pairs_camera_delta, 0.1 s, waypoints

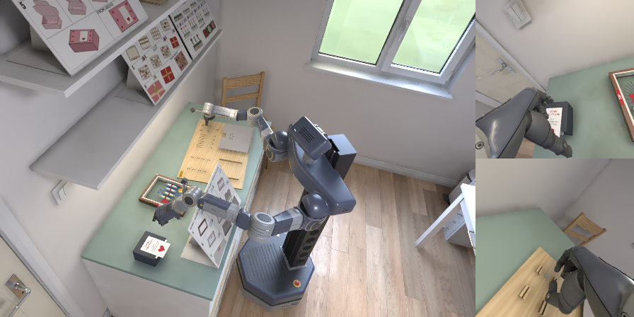R -212 -247 2170, -9 68 73, 2 -73 68, 9, tips 17 30 106, 18 63 108, 7 44 75, -10 40 66, -22 39 59. L -323 270 1420, -13 60 79, 98 -5 20, 64, tips 15 7 125, 15 -101 125, 6 -44 74, -9 -40 66, -21 -40 60. Base. Camera 1422, 9 -70 -70

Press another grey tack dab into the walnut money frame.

R: position x=-1 y=-5 z=+7 rotation rx=+0.1 ry=+2.1 rz=+2.1 grip=-1 thumb thumb_x=+0 thumb_y=+0 thumb_z=+0 index index_x=+0 index_y=-1 index_z=+0 middle middle_x=+0 middle_y=+0 middle_z=+0 ring ring_x=+0 ring_y=+1 ring_z=-1 little little_x=+0 little_y=+0 little_z=+0 | L: position x=-1 y=+0 z=+0 rotation rx=+0.3 ry=+0.2 rz=-0.2 grip=-1 thumb thumb_x=+1 thumb_y=+0 thumb_z=+0 index index_x=+0 index_y=+1 index_z=+0 middle middle_x=+0 middle_y=+0 middle_z=+0 little little_x=+0 little_y=+0 little_z=+0 | base forward=+0 left=+1 turn_left=+0.0
